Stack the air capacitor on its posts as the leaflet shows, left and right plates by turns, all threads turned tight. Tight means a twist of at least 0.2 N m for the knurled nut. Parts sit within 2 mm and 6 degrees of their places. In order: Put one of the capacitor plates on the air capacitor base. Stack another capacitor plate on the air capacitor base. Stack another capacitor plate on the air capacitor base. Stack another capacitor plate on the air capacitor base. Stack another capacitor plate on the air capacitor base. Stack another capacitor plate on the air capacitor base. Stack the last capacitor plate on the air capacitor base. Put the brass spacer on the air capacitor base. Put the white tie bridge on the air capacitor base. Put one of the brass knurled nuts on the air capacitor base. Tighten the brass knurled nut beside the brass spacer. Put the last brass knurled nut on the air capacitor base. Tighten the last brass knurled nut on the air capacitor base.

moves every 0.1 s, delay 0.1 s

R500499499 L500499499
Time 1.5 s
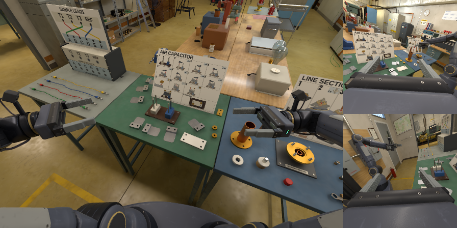C547 R556589326400507505506524597110e598545258 L439579328589507546547485413110e425537244

B501503499
B505510495
B510521489
B515532483
B519541479
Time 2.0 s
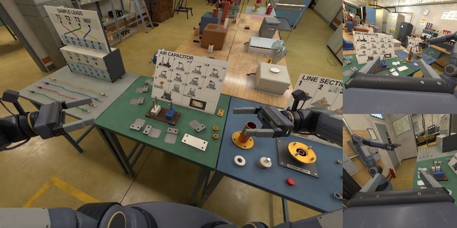C547 R555589326400507505506524597110e598545258 L439579329588507546547486413110e424537245

B524549475
R499500500 B527555471
B529560468
B531563467
B530562468
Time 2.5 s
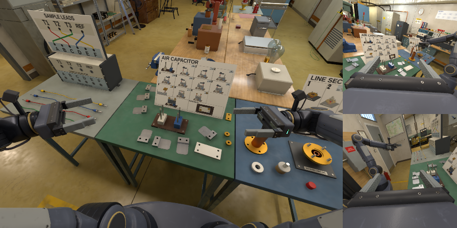C547 R556589326400507505506524597110e599545258 L440579329589507546547485413110e425537244

B530561468
B528556470
B526552472
L501500499 B522546476
B517537481
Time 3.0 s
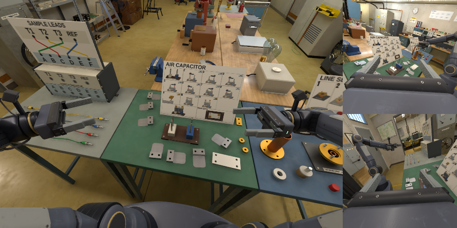C547 R556589326400507505506524597110e599545257 L440579328589507546546485413110e426537244

B512527486
B507515492
hold
hold
hold
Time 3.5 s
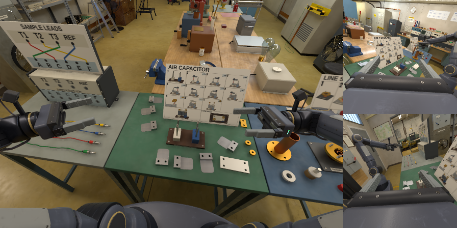C547 R556589325400507505506524597110e598545257 L440579328589507546546485413110e425537244

hold
hold
hold
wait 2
L500500502
L501501507501498502500
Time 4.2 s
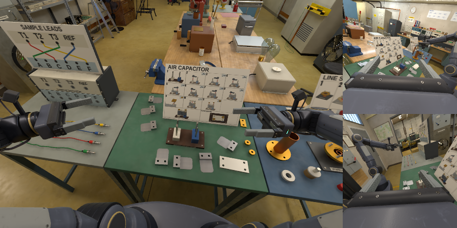C547 R556589326400507505506524597110e598545258 L439579329589507546547485413110e425537244

L502503514501497504500
L504504520501496505500
L505506527502495506500e503497513
L505507532503493507500e504497516
L505509538503492508500e503497518
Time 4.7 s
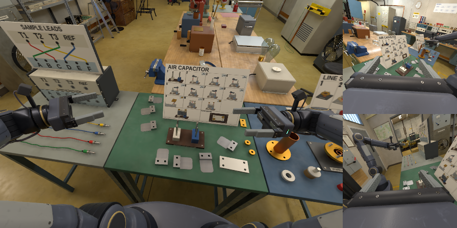C547 R556589326400507505506524597110e598545258 L441581339585513552553492416110e425536248

L507510543502491509500e501498519
L508512546502490509500e500499521
L508514549503489509500
L508515549503489509500
L509517549502488509500
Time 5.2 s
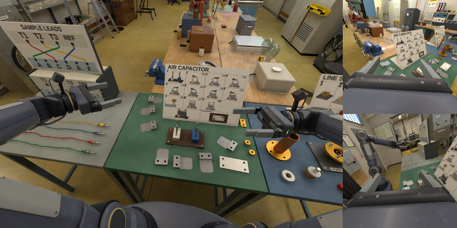C547 R556589326400507505506524597110e598545258 L445588362572522565566504425110e426536259

L510519549501488509500e495504526
L510520547500487508500e492507526
L508522544499486507500e489509527
L510523540497487506500e488510527
L508523534496487505500e487512526
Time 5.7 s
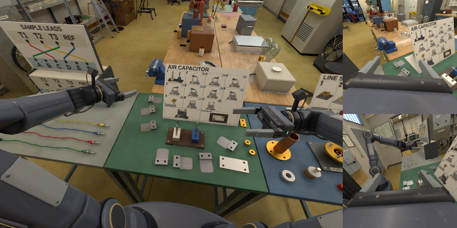C547 R556589325400507505506524597110e598545257 L450600389551533580580515443110e421539276

L508524529495487504500e486514525
L507523522493488503500e485515523
L506522517491489502500e483516521
L505520511491490502500e483517518
L505519507490490501500e482518517
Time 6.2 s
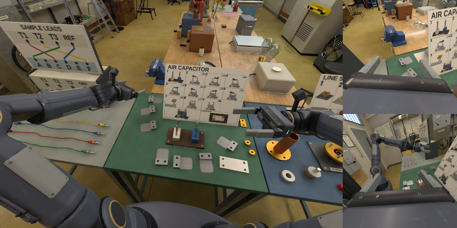C547 R556589325400507505506524597110e598545257 L454611400534545583589513457110e415545285

L505516502490492501500e483518514
L504514497489494500500e483518512
L503512494489495499500e485517510
L503509493490495499500e486516508
L503507492491497499500e487515507
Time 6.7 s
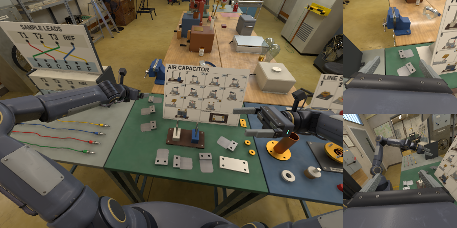C547 R556589325400507505506524597110e598545257 L456619400523561576594505467110e405556292

L502505492492498499500e488514506
L501503492493498499500e490511504
L501501493495499499500e493509503
L501500495497500500500e495506502
L500500497498500500500
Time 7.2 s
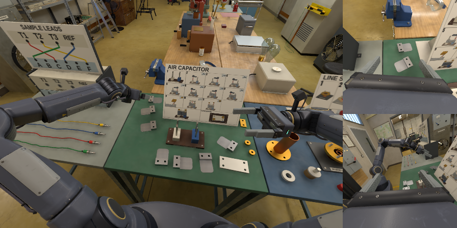C547 R556589325400507505506524597110e598545257 L457621397522569569595501469110e400561294

L500500498
hold
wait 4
L500498498
hold
hold
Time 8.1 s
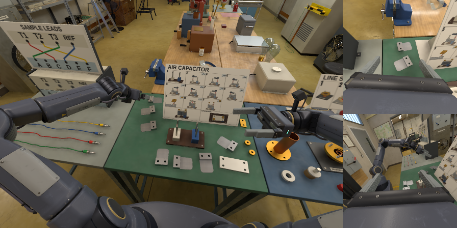C547 R556589325400507505506524597110e598545257 L457621396522569569595500469110e400561294

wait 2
R499500500
R499500504501502500500
R498501509502505500500
R497501514503508500500e503502499
R496502519504510500500e506504498
R497502524505512500500e507504498
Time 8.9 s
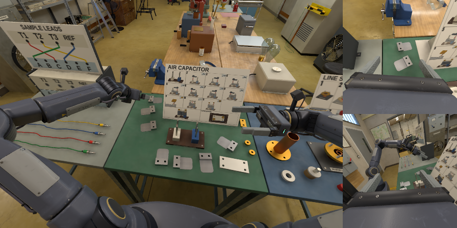C547 R554590330401507513514521597110e600545257 L457621396522569569595500469110e400561294

R497502529505515499500e506504498
R499502532505517499500e506504497
R501503534504519499500e507505496
R505504536503521499500e509505496
R509504536502523498500e509505494
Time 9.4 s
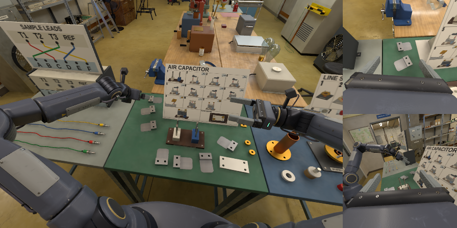C547 R554591347409506541541513590110e603548256 L457621396522569569595500469110e400561294

R513506535501524497500e509506493
R516508531499524496500e509506492
R519510528496524496500e509506492
R522512523494524495500e509506491
R524515517492524495500e509507490
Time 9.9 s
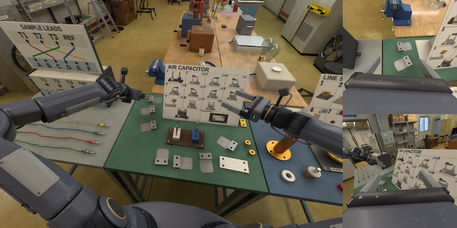C547 R560595363431510571572511568110e607550253 L457621396522569569595500469110e400561294

R525517510491523494500e509507489
R524520503489520494500e508507489
R523521497487518493500e508506489
R522522491486517493500e507506489
R519521485486514493500e506505489
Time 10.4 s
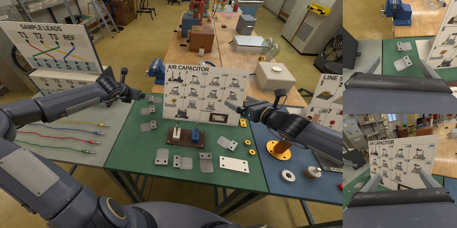C547 R573605368464531588593511534110e612554247 L457621396522569568595500469110e400561294

R516522481485512494500e506506489
R515520479486511494500e506506490
R513518477486509494500e505505491
R510515477487506495500e504504492
R508513478489505496500e503504493
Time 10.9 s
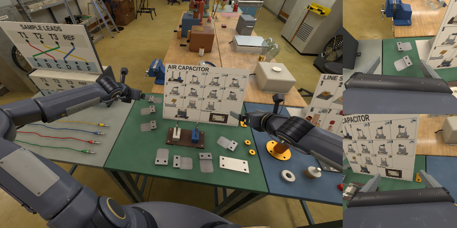C547 R582616357489557581599505510110e615557240 L457621396522569569595500469110e400561294

R506511480490504496500e502503494
R504508484492503497500e501502496
R503505488494502498500e501502497
R502503492497501498500e501501499
hold
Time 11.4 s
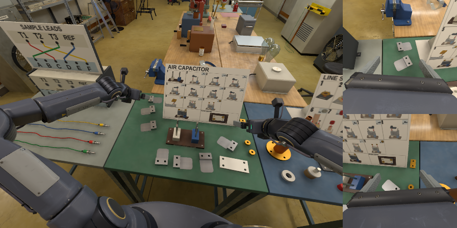C547 R584621350496569573600501504110e615557238 L457621396522569568595500469110e400561294

R500500498
hold
hold
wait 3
R500498498
hold
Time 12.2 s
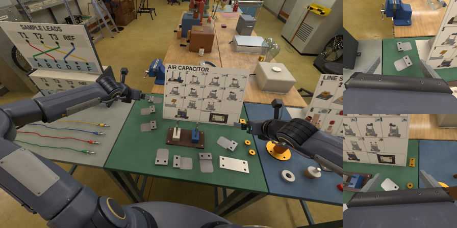C547 R585621349497569572600500504110e615558237 L457621396522569569595500469110e400561294

hold
hold
R498503498497504500460 L501503504498498501460
R495509496494509501460 L503508511496496501460
R490516494489516501460 L507516521492494502460
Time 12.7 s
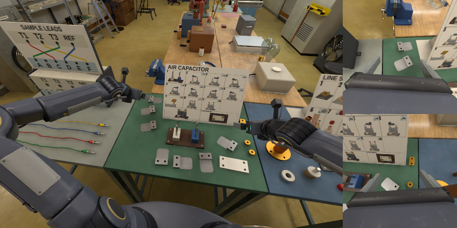C547 R584622348500571570600500500110e614557238 L457622398520571568596500471110e400561295

R488522490486522502500e486488536 L510522529489491503500
R485525488483527503460e496500546 L513527535486489503500
R484528486483529505468e503511553 L514528537485488503500
R482527486484528506500 L513527535486489502500
R482525487485526508500 L513524532487490502460
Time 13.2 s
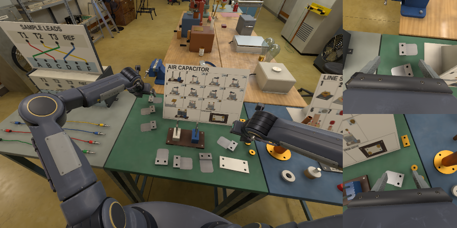C547 R577635343520587545591500459068e609553257 L463635414507585552599500488101e412573317

R485519489488521507500 L509519524490492501461
R490511493493514505500 L507512515494494501500
R495505496497507502500 L502505506497497501500
L501500502
hold
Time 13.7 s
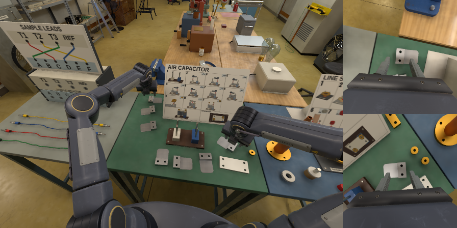C547 R572642339522594525576500435054e609558271 L466643423500592540600500498054e428584331

hold
L500499499
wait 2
L500505500
L501511501
L501518502
L501521504
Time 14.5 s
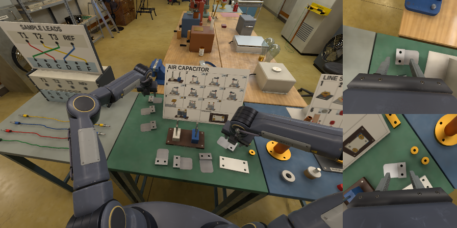C547 R572642340522594525576500436054e609558272 L467645424500592540600500498054e428585332

L501520504
L500515504
L500510503
L500507503501500500464
L500503501
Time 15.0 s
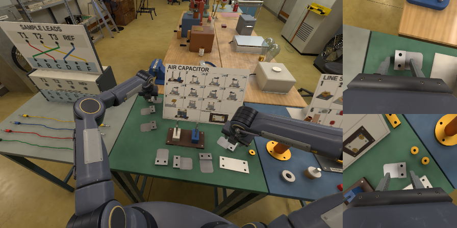C547 R572642340522594525576500436054e609558272 L467654426500592540600500498054e429591334

hold
hold
hold
hold
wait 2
L499490496
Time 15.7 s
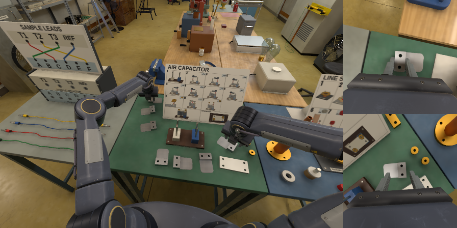C547 R572642340522594525576500436054e609558272 L467655427500591541600500498029e429591335

L499480491500501500500
L497467480
L495460468500501500500
L493456458500502499500
L494456451499502499500
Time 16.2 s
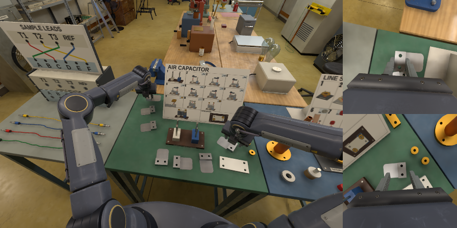C547 R572642339522594525576500436054e609558272 L465639415501591541600500496029e421578326

L498460449499502500500
L504465450499502500500
L514472452499502500500e492474472
L523477452499502500500e498478477
L534484452500503500500e505481484
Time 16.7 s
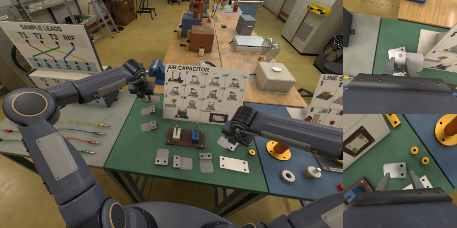C547 R572642340522594525576500436054e609558272 L468624393503591541600500493029e415564312

L543490453500503500500
L548494454
L550495455499502500500
L550496456500502500500
L547497458500502500500
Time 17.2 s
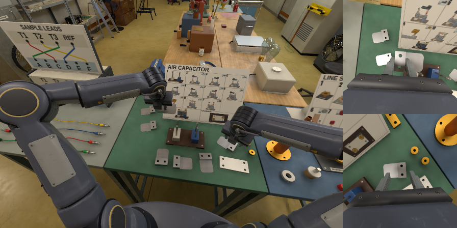C547 R572642340522594525576500436054e609558272 L491620370504591540599501489029e421555307

L540499463500502500500
L529502472
R499499499 L517505484499501499500
L507506493e503505507
L501504498
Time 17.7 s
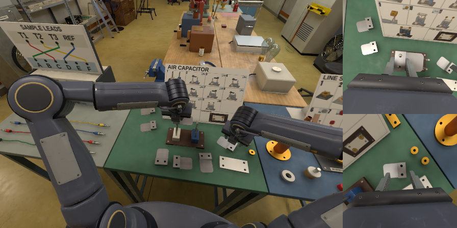C547 R572642340522594525576500436054e609558272 L507621356505592540599500487029e431553310

hold
hold
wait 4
L499500498501501500500
L499502497
L499504497500501500500
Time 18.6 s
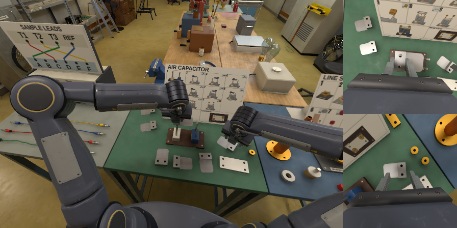C547 R572642340522594525576500436054e609558272 L507622355505591540599500486029e430553310

L500505497
L500505498
L500504499
L499502499
hold
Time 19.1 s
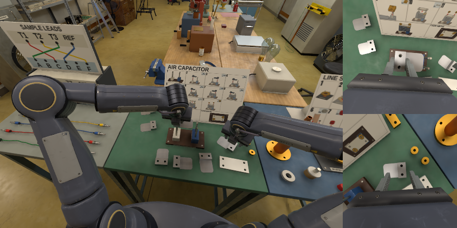C547 R572642340522594525576500436054e609558272 L507625355506591540599500485029e430554311

hold
hold
R501505499 L500506499
R502511499 L500513499
R504518498 L500522499
R504522499500500501500 L499528499
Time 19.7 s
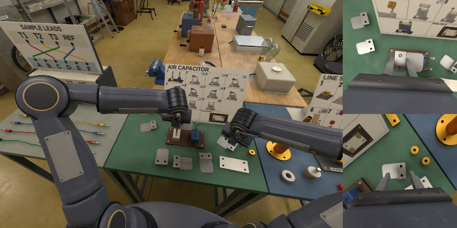C547 R573646340522594525577500436054e610560273 L507630355505591540599500486029e431555312

R504522500e508514510 L499533499
R504516502e507513509 L500530499
R503511501 L500522499
R502507501 L499515499
R500503500 L499507499
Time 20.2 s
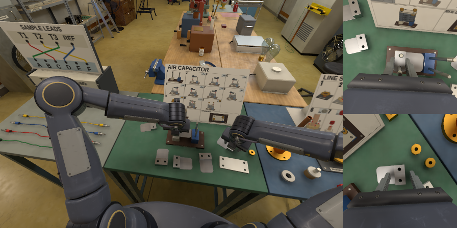C547 R575655340521595525576500436054e613565277 L507644355506591540599500486029e433559317

R500500500500500499464 L499504499500500500515
hold
R499499499
hold
hold
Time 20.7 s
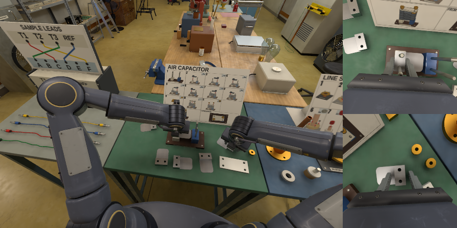C547 R575655341522594525576500436042e613565277 L507645355505591540599500486036e433560318

hold
hold
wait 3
R498490500500499500500 L499491497
R494478501500498500500 L497484493
R486462503500494500500 L490484479499499500500e490490486
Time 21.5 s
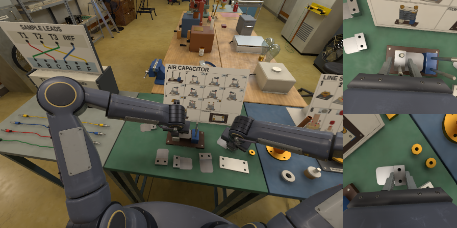C547 R574653341521594525577500436029e611563276 L507643354506592540599500486044e432558316

R477451506500489500500 L482489463497497500500
R468445509500485500500e489488496 L475498448495496501500
R463447510500484500500e489492504 L472506440495496501527
R458454510500483500500e488496513 L472510440494496501500
R454461511500483500500e486499521 L474509446495495500500
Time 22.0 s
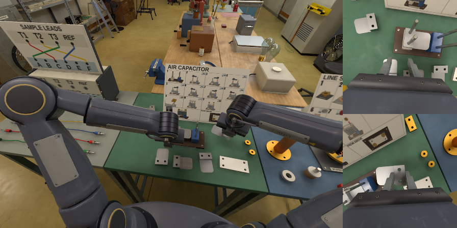C547 R560628345515594529589500455029e606557276 L497641332503594535600500491044e425549302

R448469512500483500500e482503530 L480507458496496500500
R445478511500484500500e478505535 L488504472497498500500
R450491510501486500500e479507533 L494502487
R459503507501489500500 L498501495
R476512504501494500500
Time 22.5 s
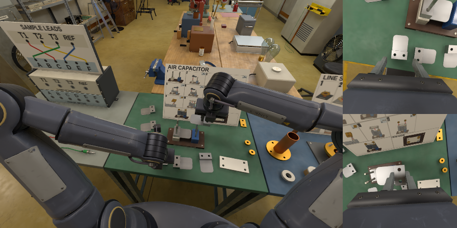C547 R534617351507594532598499481029e596559291 L489643317501595530600500495071e423545294

R489516501
R498511499500499501500
hold
hold
hold
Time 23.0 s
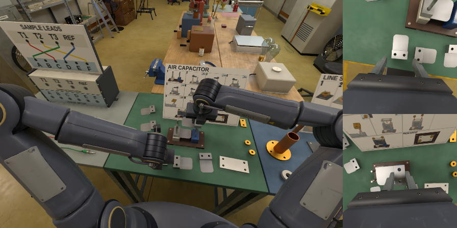C547 R530622351505594532599500485029e595561294 L490643317501595530600500495071e423545294

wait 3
R500500499
R500501499
R500503499
R500505499
R500506499
R500505499
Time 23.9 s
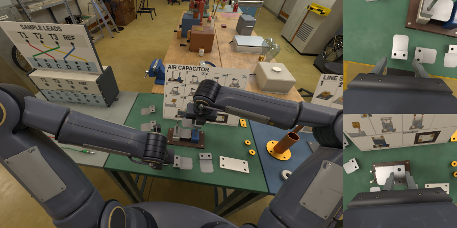C547 R530623351505595532599500485029e595561294 L490643317501595530600500495071e423545294

hold
hold
hold
R501504499 L500504500
R500511499 L500510502
R500520499 L500517504500501500500
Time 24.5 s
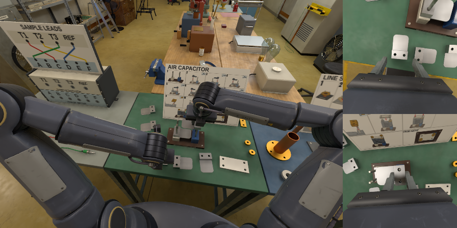C547 R530625351505594532599500485029e595562295 L490644317501595530600500495071e423546295

R500526499 L499521506
R500528499e502513511 L499519506
R500527499 L500515504
R500521499 L500511502
R500513498 L500507501
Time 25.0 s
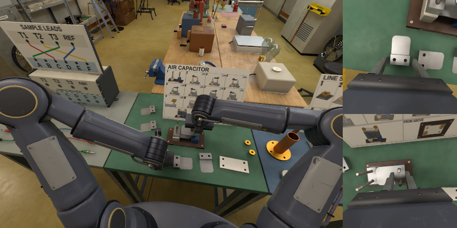C547 R530639351505595532599500485029e596567299 L489653320502596530600500494071e426551304

R500506498 L500503500
R500503499500500500515 L500501500500500500473
hold
hold
L500499499
